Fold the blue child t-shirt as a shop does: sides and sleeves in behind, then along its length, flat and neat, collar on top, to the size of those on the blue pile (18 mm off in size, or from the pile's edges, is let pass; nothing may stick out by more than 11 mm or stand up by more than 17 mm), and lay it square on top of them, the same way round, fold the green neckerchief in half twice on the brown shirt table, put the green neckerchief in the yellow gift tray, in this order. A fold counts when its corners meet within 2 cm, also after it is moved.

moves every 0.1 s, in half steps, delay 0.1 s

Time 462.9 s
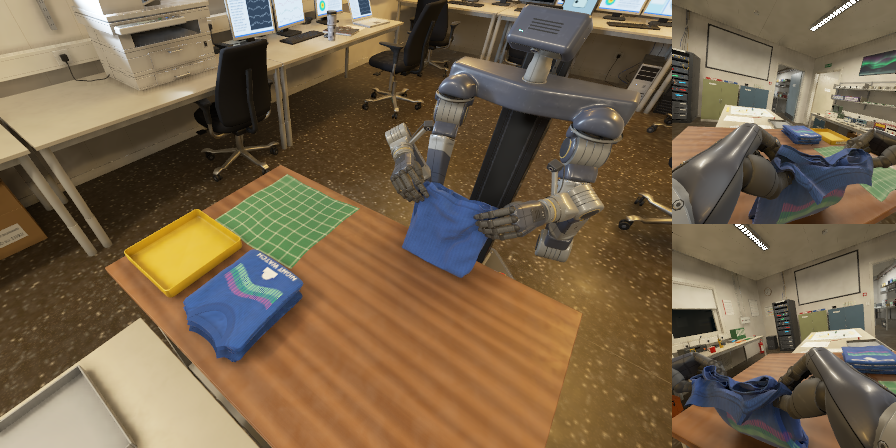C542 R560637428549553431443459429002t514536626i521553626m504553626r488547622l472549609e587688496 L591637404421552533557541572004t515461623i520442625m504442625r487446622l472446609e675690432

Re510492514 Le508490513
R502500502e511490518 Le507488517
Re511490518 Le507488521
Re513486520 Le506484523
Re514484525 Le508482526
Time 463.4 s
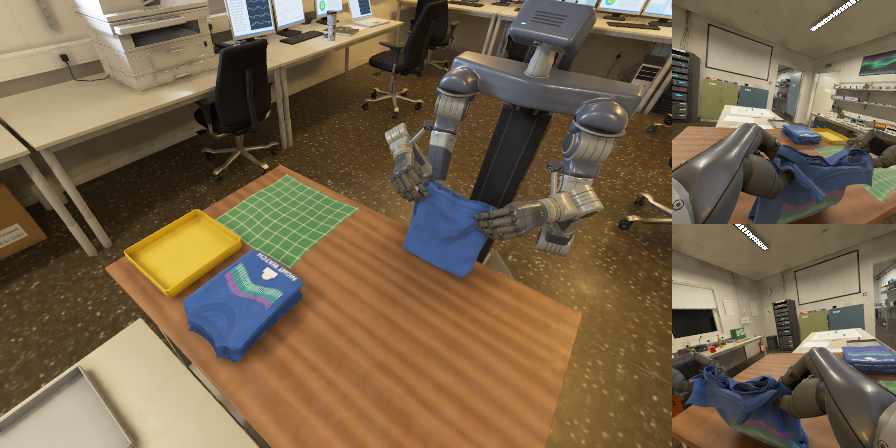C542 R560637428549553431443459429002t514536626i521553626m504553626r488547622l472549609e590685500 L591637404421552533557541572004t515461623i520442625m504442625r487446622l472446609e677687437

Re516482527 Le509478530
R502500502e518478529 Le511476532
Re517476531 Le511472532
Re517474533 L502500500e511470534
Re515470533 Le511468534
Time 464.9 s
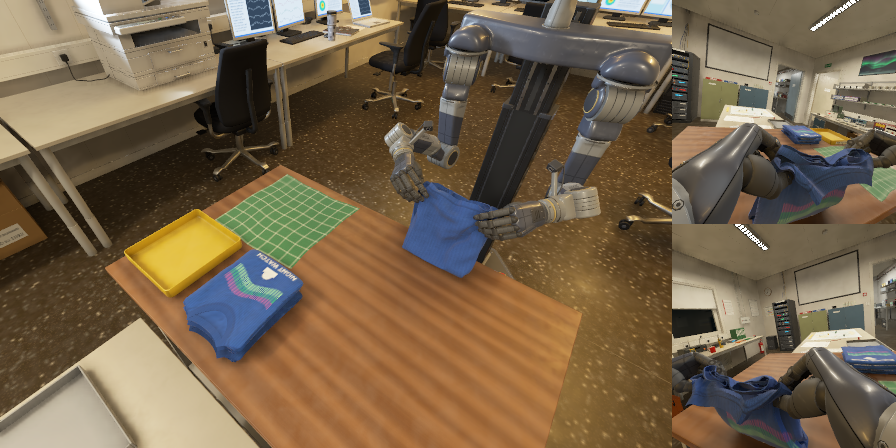C542 R560637429549553431443459429002t514536626i521553626m504553626r488547622l472549609e602660525 L591637404421552533557541572004t515461623i520442625m504442625r487446622l472446609e684660462

Re507460519 Le505460519
R500498502e505460517 Le503460517
Re504464515 Le504462513
Re502470511 Le502470511
Re501478506 L502496500e501478506
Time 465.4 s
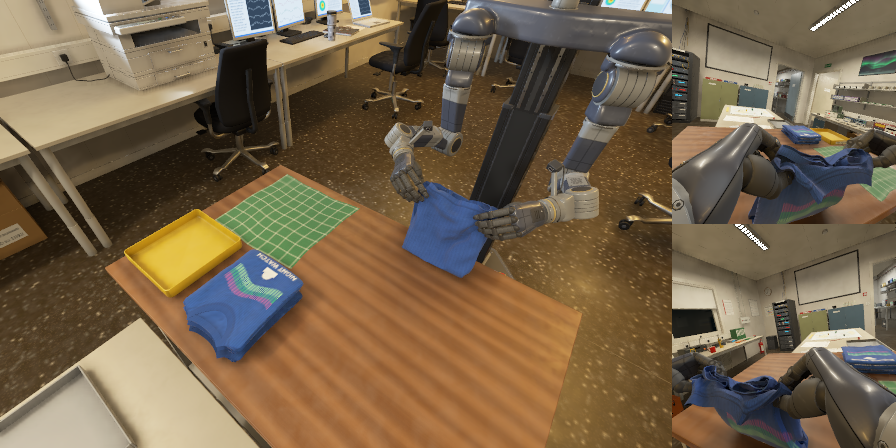C542 R560637429549553431443459429002t514536626i521553626m504553626r488547622l472549609e604650530 L591637404421552533557541572004t515461623i520442625m504442625r487446622l472446609e685650466

Re501482504 Le501482504
hold
R502496500e500490500 Le500490502
Re500492500
hold
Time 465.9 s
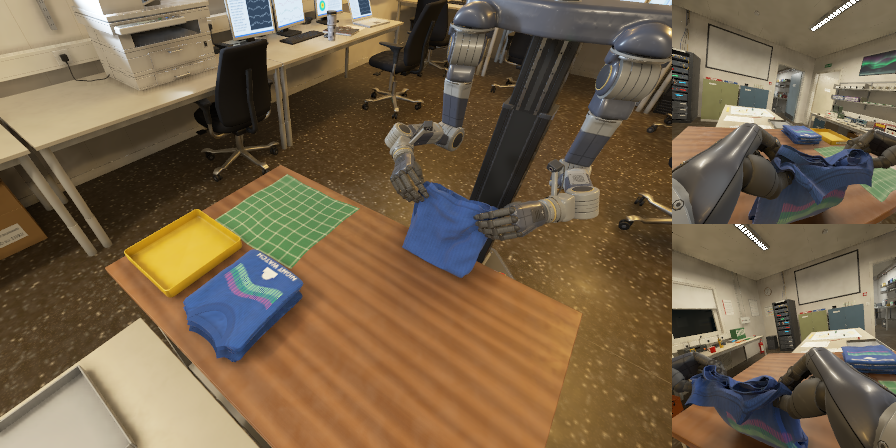C542 R560637428549553430443459429002t514536626i521553626m504553626r488547622l472549609e604646531 L591637404421552533557541571004t515461623i520442625m504442625r487446622l472446609e685646468

hold
hold
hold
R501494504502498498500 L502494502500500498500
R501492504503498496500 L502492502502500498500
R501490504505500495500 L502490502505500497500
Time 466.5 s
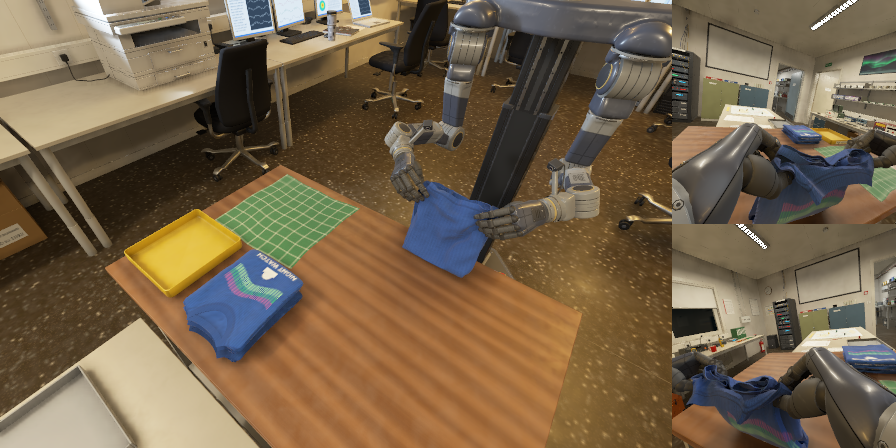C542 R560636429550553432443460428002t514536626i521553626m504553626r488547622l472549609e604647530 L591636404422553533557540572004t515461623i520442625m504442625r487446622l472446609e685647467

R501486504505500493500 L502486502505500495500
R503482505507500493500 L503484505507500495500
R503482507509500493500 L503482507509500493500
R503480507509500493500 L503478507509500491500
R503478507511500492500 L503478507509502491500
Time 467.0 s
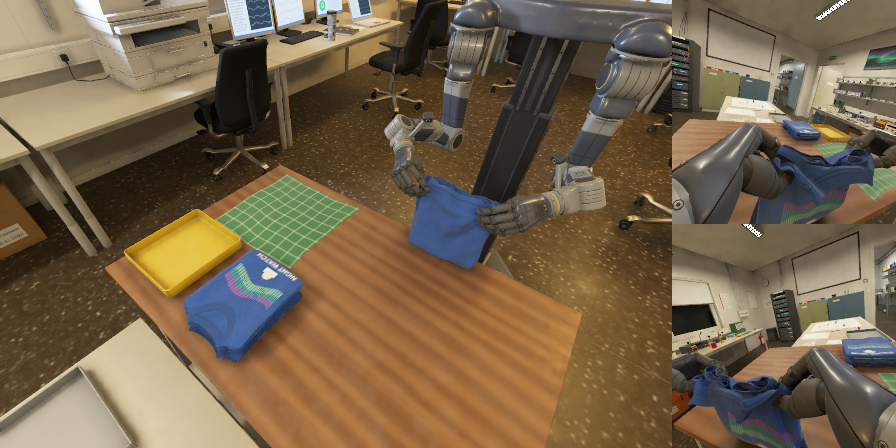C542 R561632430553554435441469425002t514536626i521553626m504553626r488547622l472549609e603646527 L592632405425555537559531575004t515461623i520442625m504442625r487446622l472446609e684647464

R505478507512500490500 L505478507511502492500
R505476507512500490500 L505476507512500490500
R505478507511498492500 L505476507512500490500
R505476507511498492500 L505478509512500490500
R505478507511500492500 L505480509511500492500
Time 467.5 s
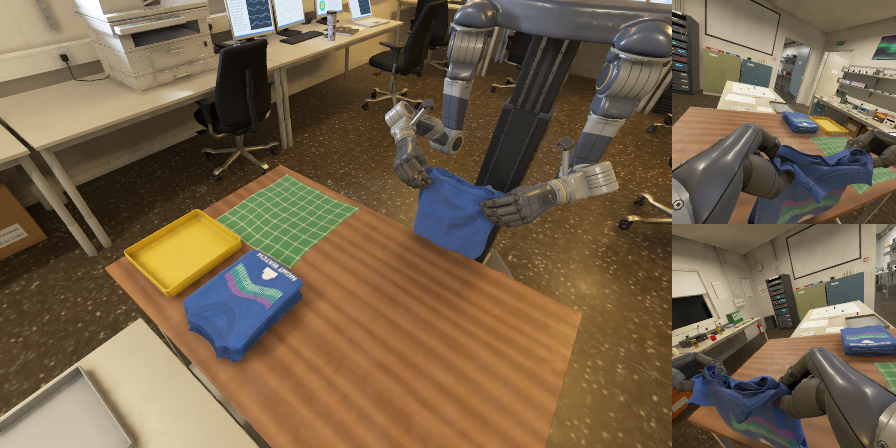C542 R562627431558556441439482423002t514536626i521553626m504553626r488547622l472549609e601646521 L593627407430557543561518577004t515461623i520442625m504442625r487446622l472446609e683646459

R505480509511500492500 L505480509509500491500
R505484509509500491500 L505482507509500491500
R507486509507500493500 L507486507507500493500
R507488509507500495500 L507486509507500495500
R506486511507500495500 L506488511507500495500
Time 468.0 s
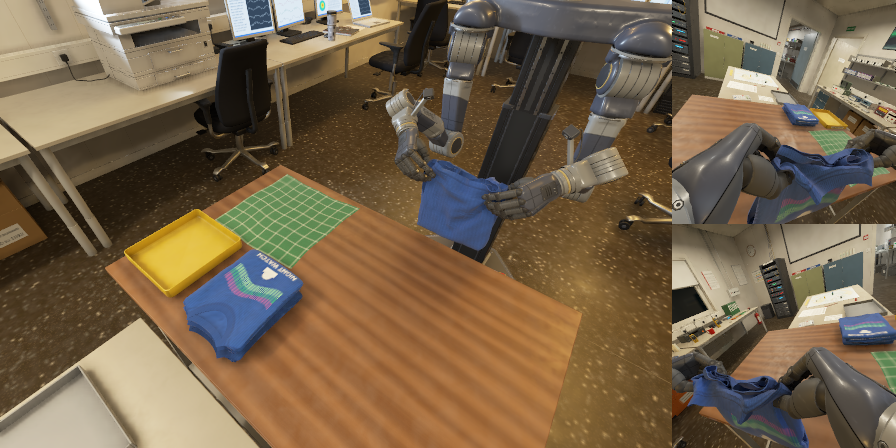C542 R563623434562557446438494422002t514536626i521553626m504553626r488547622l472549609e598645515 L594623409434557548562506578004t514461623i520442625m504442625r487446622l472446609e681646453

R508488511507500495500 L508488511507502495500
R510490514507500495500 L510488514507502495500
R512490514507498493500 L512488514507500495500
R512488516507498493500 L512490516507500493500
R513488518507500495500 L512490516507500493500
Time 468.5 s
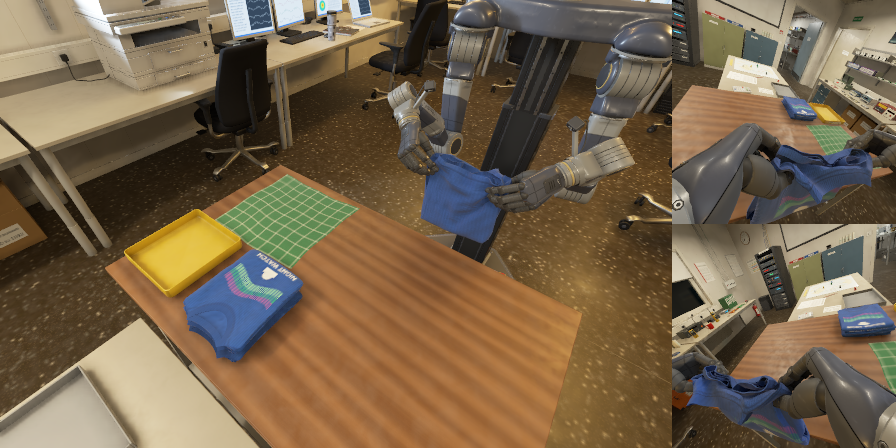C542 R566620437566557451438503422002t513536626i521553626m504553626r488547622l472549609e597644512 L597620412437557552562497578004t514461623i520442625m504442625r487446622l472446609e680645451

R513490518507500495500 L513490518505500495500
R513492518507500495500 L513490518505500495500e505500493
R513490518505500495500 L513490518507500495500
R514490516505500495500 L513490518507500495500
R512492516507500495500 L513492518505502497500
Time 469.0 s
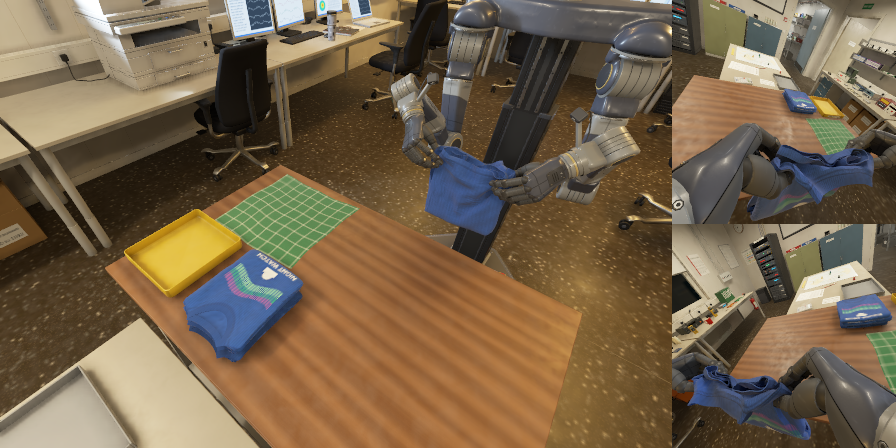C542 R569618442568556453438511422002t513536626i521553626m504553626r488547622l472549609e596644511 L600618417439557555562490578004t514461623i520442625m504442625r487446622l472446609e680645449

R512492516507498497500 L512492516505502497500
R512492516505498497500 L512492514505500495500
R512494516503500496500 L512494514505500497500
R510494514503500496500 L510496514505500497500
R508494511 L508494511
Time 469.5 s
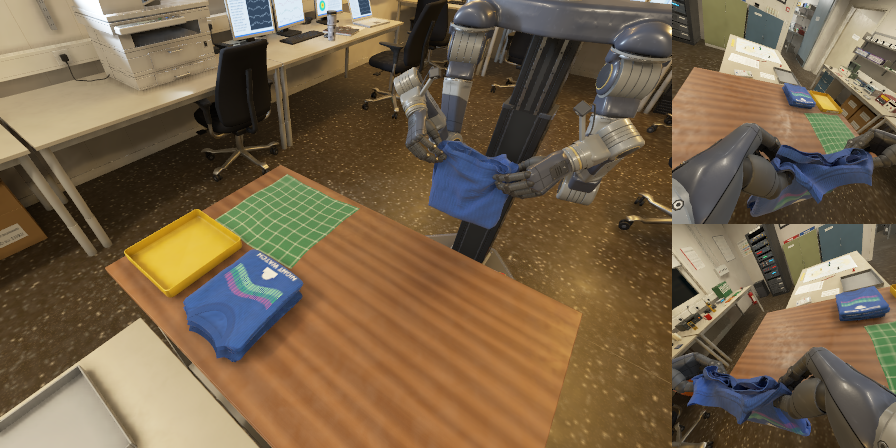C542 R572616446570556456439516423002t513536626i521553626m504553626r488547622l472549609e596644511 L603616421442557558561484577004t514461623i520442625m504442625r487446622l472446609e680645449

R507496509502500498500 L506494511502500498500
R505498507 L505496507
R503498505502500498500 L503498505
hold
R502498502
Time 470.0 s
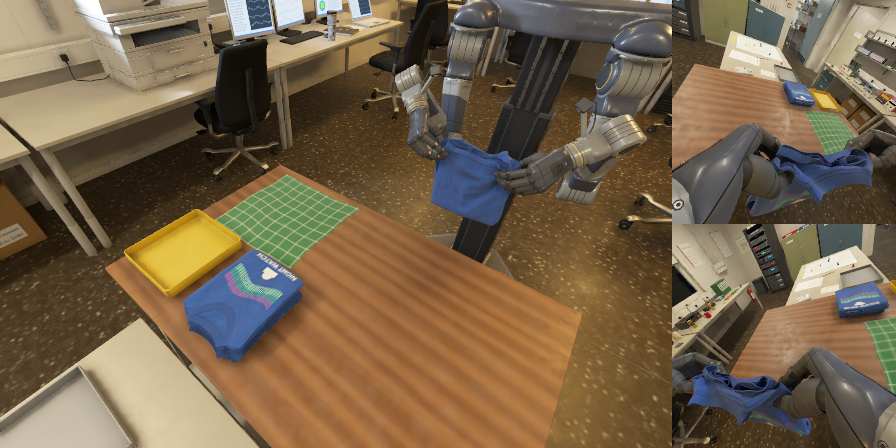C542 R573615447571556457439518423002t513536626i521553626m504553626r488547622l472549609e596644511 L604615422442556559561483577004t514461623i520442625m504442625r487446622l472446609e680645449

hold
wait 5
B503498500
B509493500
L500500502 B516488500
L494500501500500498500 B523483500
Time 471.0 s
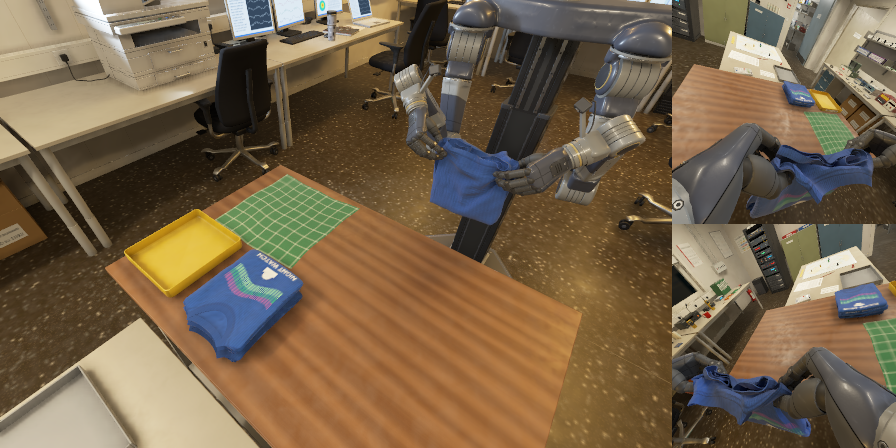C542 R570615446571556457439518423002t513536626i521553626m504553626r488547622l472549609e591644509 L601615421442556559561483577004t514461623i520442625m504442625r487446622l472446609e676645448

B530478501
B536474501
B541470501
L500500502 B546467500
B549464501
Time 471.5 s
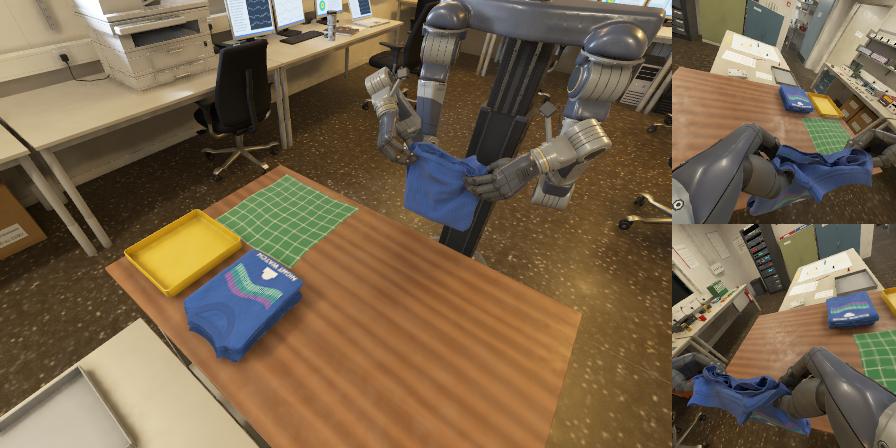C542 R545615439571556457439518423002t513536626i521553626m504553626r488547622l472549609e567644502 L576615414442557559561483577004t514461623i520442625m504442625r487446622l472446609e652645441

B552462501
B554460501
B556459500
B556459501
B556459501
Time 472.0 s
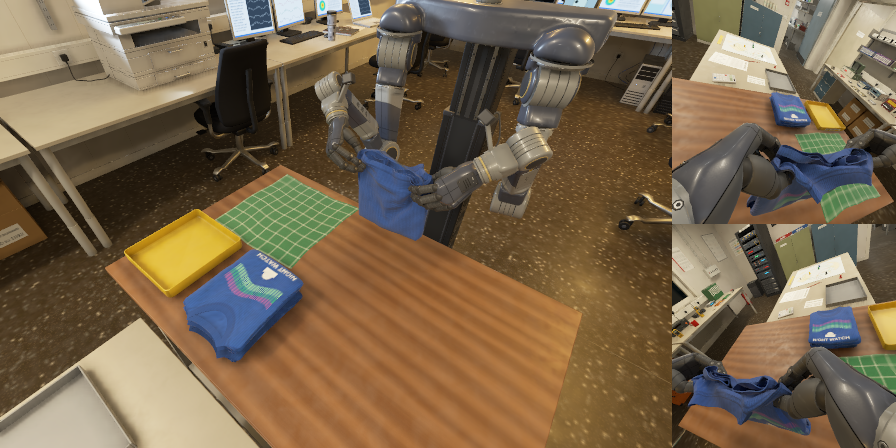C542 R509615429571556457439518423002t513536626i521553626m504553626r488547622l472549609e531644493 L540615404442557558561483577004t514461623i520442625m504442625r487446622l472446609e616645431

B554460501
B552462501
B549465501
B545467500
B540471500
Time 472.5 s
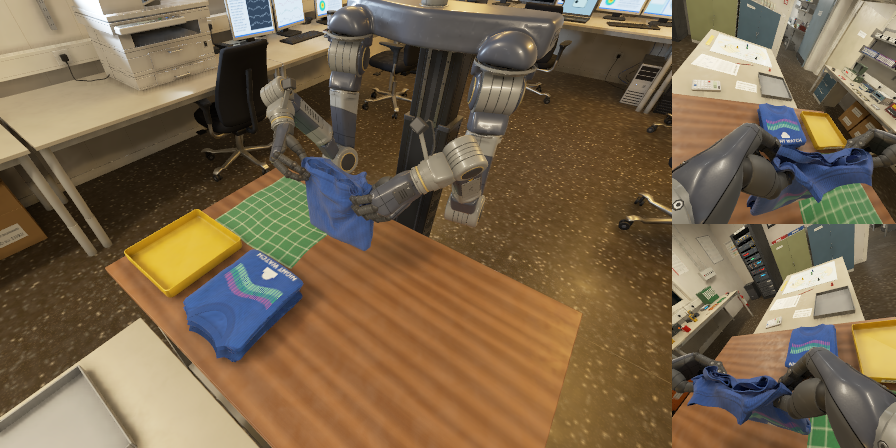C542 R476616420571556458440518422002t513536626i521553626m504553626r488547622l472549609e498644483 L507616395442557558561482578004t514461623i520442625m504442625r487446622l472446609e583645422

B534475501
B528479501
B522483500
B516489500
B509494500
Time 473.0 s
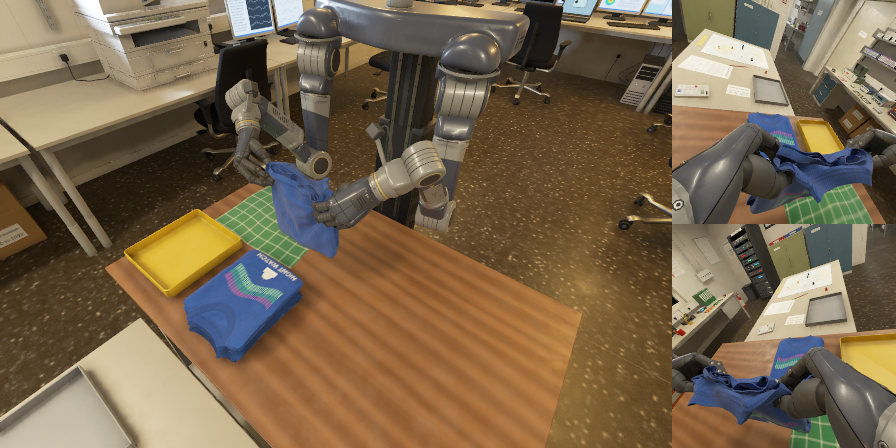C542 R458616415571556458440518422002t513536626i521553626m504553626r488547622l472549609e481644478 L490615390442557558560483578004t514461623i520442625m504442625r487446622l472446609e566645418

hold
hold
hold
hold
hold
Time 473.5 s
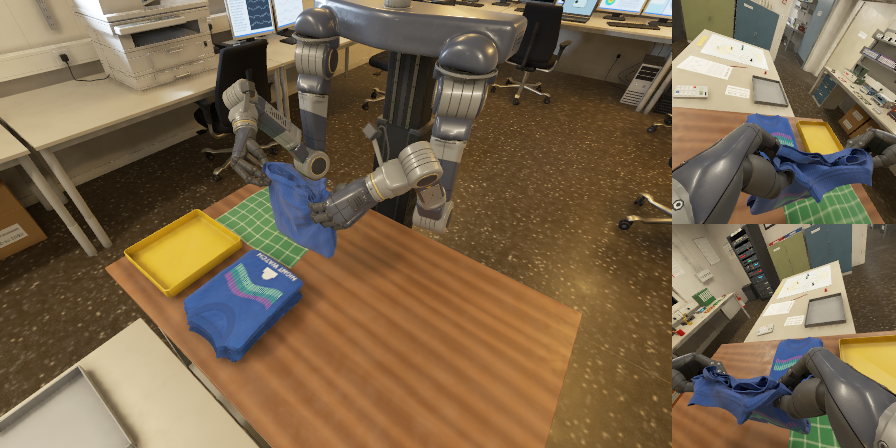C542 R459615415571556458440518422002t513536626i521553626m504553626r488547622l472549609e480644478 L490615390441557558560483578004t514461623i520442625m504442625r487446622l472446609e566645417

hold
hold
hold
hold
hold
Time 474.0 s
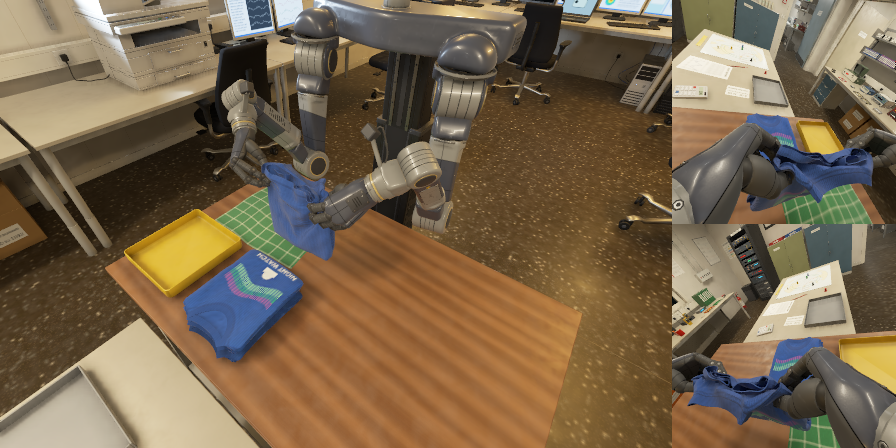C542 R458615414571556458440518422002t513536626i521553626m504553626r488547622l472549609e480644478 L489615390442557558560483578004t514461623i520442625m504442625r487446622l472446609e565645417

hold
hold
hold
hold
hold
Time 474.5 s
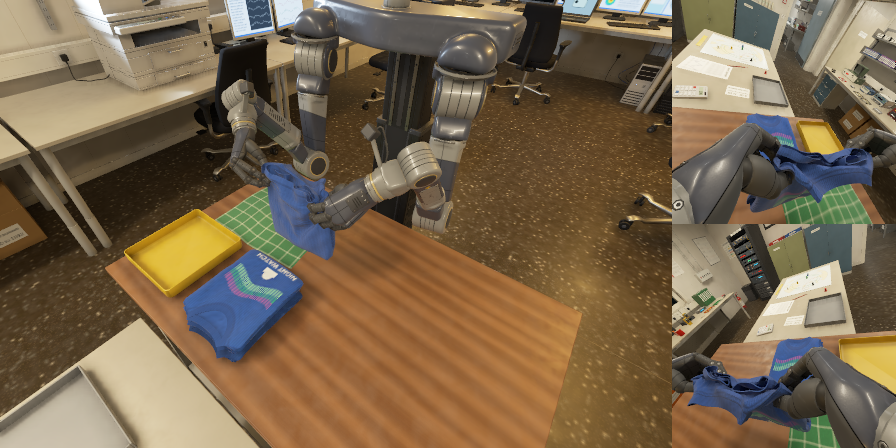C542 R458615414571556458440518422002t513536626i521553626m504553626r488547622l472549609e480644478 L489615390442557558560483578004t514461623i520442625m504442625r487446622l472446609e565645417

hold
hold
hold
R502502502 L502500502
R500504502500500502500 L499504504
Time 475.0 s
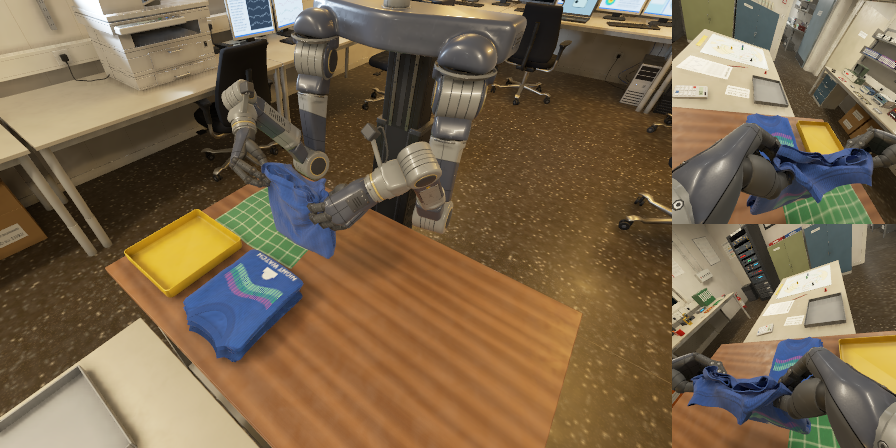C542 R458616414571556458440518422002t513536626i521553626m504553626r488547622l472549609e480644478 L489616390442557558560483578004t514461623i520442625m504442625r487446622l472446609e565645417

R497506504 L497508504
R497510504 L497510504
R495512503 L497510504
R495514503 L495512505
R495512505 L495514505
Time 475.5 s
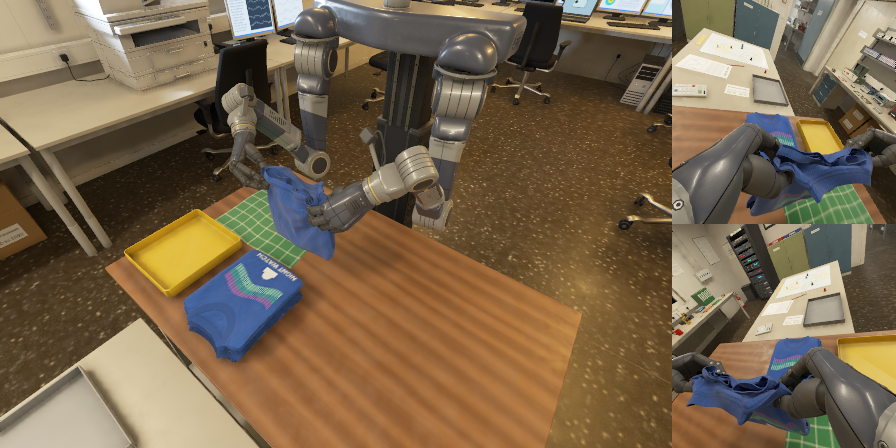C542 R457619415571557458439518422002t513536626i521553626m504553626r488547622l472549609e481644481 L488619391442557558560483578004t514461623i520442625m504442625r487446622l472446609e566645420

R497510504 L497512504
R499508504 L500508502
R500506502 L500504502
R500502502
hold
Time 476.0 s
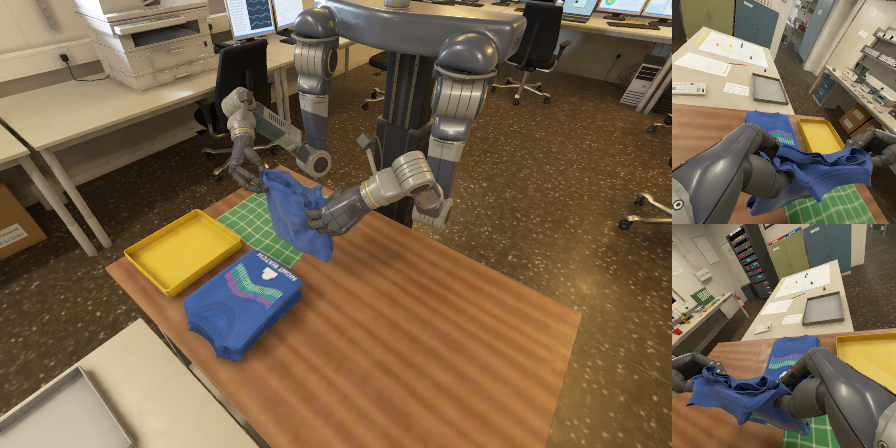C542 R456621415571557458439518422002t513536626i521553626m504553626r488547622l472549609e482645483 L487621391442557558560483578004t514461623i520442625m504442625r487446622l472446609e567646422

L502500502
hold
L502498502
B504500500
B515500500
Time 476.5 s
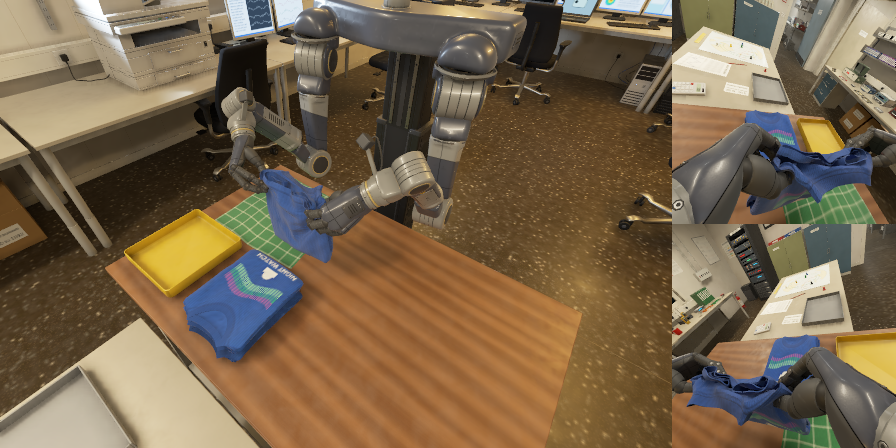C542 R456621415571557458439517422002t513536626i521553626m504553626r488547622l472549609e482645482 L487621391442557558560483578004t514461623i520442625m504442625r487446622l472446609e566646422

B529500500
B540500500
B544500500
B542500500
B533500500
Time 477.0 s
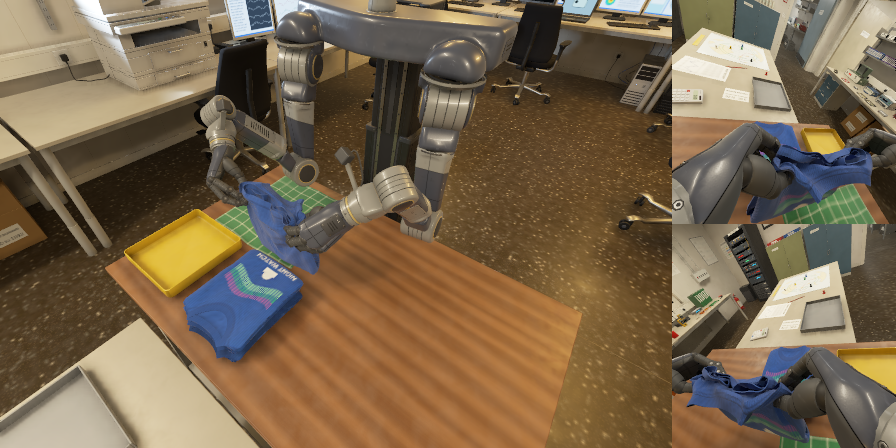C542 R443621398571557458439518422002t513536626i521553626m504553626r488547622l472549609e469645466 L474621374442557558560482578004t514461623i520442625m504442625r487446622l472446609e554646406

B519501500
hold
hold
hold
hold
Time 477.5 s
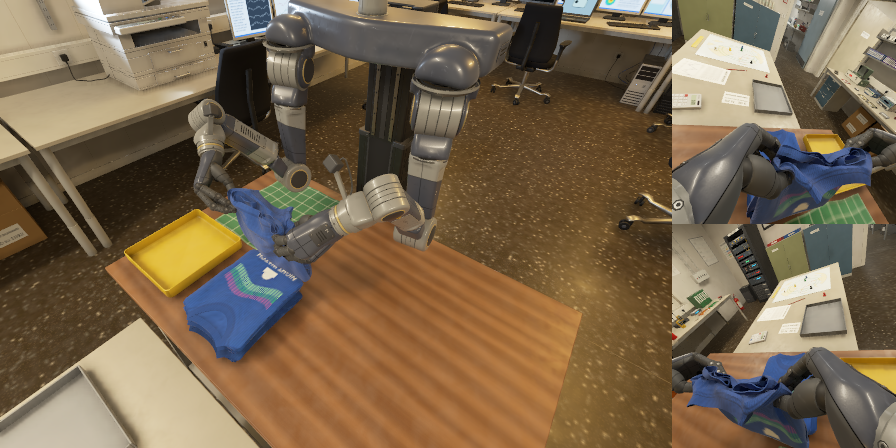C542 R442620396571557457439517422002t513536626i521553626m504553626r488547622l472549609e467645463 L473620372441557558561483578004t514461623i520442625m504442625r487446622l472446609e551646403

hold
hold
hold
hold
hold
